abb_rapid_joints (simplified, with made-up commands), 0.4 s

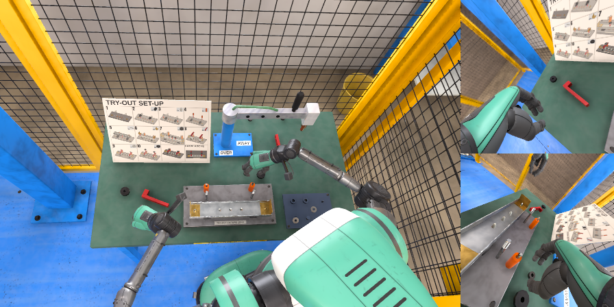R joints 28 44 -38 102 73 -62 -35, 446 -125 90, 1 6 -100, 40 91 6, 36, tips 15 22 124, 24 73 126, 6 72 125, -10 41 66, -22 39 59. L joints 61 81 -76 130 39 -80 91, 407 329 171, 0 0 -100, -81 -58 0, 14, tips 15 -33 124, 23 -61 125, 7 -61 125, -10 -41 66, -21 -39 59. Torso joints 381. Base. Camera 54 286 1336, 37 -26 -89, -43 -90 8
T_ROB_R: MoveAbsJ [27.5,43.9,-38.4,101.9,72.7,-61.6,-35.2], v10, fine, tool0;
T_ROB_R: g_MoveTo 35.8;
T_ROB_R: Set_thumb [14.6,21.5,124.0];
T_ROB_R: Set_index [24.1,72.5,125.5];
T_ROB_R: Set_middle [6.1,72.1,125.1];
T_ROB_R: Set_ring [-10.2,40.5,66.4];
T_ROB_R: Set_little [-21.7,39.4,59.5];
T_ROB_L: MoveAbsJ [61.3,81.4,-76.3,130.2,38.7,-79.8,91.4], v10, fine, tool0;
T_ROB_L: g_MoveTo 13.6;
T_ROB_L: Set_thumb [14.9,-32.5,123.8];
T_ROB_L: Set_index [23.3,-61.1,124.8];
T_ROB_L: Set_middle [6.6,-61.2,125.1];
T_ROB_L: Set_ring [-9.5,-40.6,66.4];
T_ROB_L: Set_little [-21.3,-39.2,59.4];
Set_torso [380.6];
Set_base [0.0,0.0,0.0];

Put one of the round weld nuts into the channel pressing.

T_ROB_R: MoveAbsJ [33.0,35.2,-42.9,86.3,70.2,-61.6,-42.9], v200, fine, tool0;
T_ROB_R: g_MoveTo 35.7;
T_ROB_R: Set_thumb [14.7,21.5,124.0];
T_ROB_R: Set_index [24.0,72.6,125.5];
T_ROB_R: Set_middle [6.1,72.2,125.1];
T_ROB_R: Set_ring [-10.2,40.6,66.5];
T_ROB_R: Set_little [-21.5,39.4,59.5];
T_ROB_L: MoveAbsJ [61.3,81.5,-76.3,130.3,38.7,-79.7,91.4], v10, fine, tool0;
T_ROB_L: g_MoveTo 13.4;
T_ROB_L: Set_thumb [15.0,-32.4,123.8];
T_ROB_L: Set_middle [6.6,-61.2,125.0];
T_ROB_L: Set_ring [-9.6,-40.5,65.9];
T_ROB_L: Set_little [-20.8,-39.5,58.6];
Set_base [0.0,0.2,0.0];
